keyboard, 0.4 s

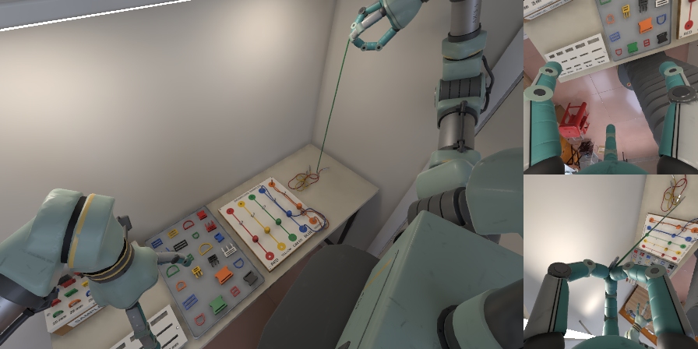R 229 206 656, -62 73 29, 8 43 -90, 3, tips 0 -12 132, 5 5 132, -8 6 132. L -206 467 136, 0 100 0, 62 0 78, 142, tips 0 82 147, 71 -41 147, -71 -41 147. Base. Camera 1537, 0 73 69, 100 1 0

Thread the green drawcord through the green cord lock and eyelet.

R> d1 r17 s2 i1 j1 x3
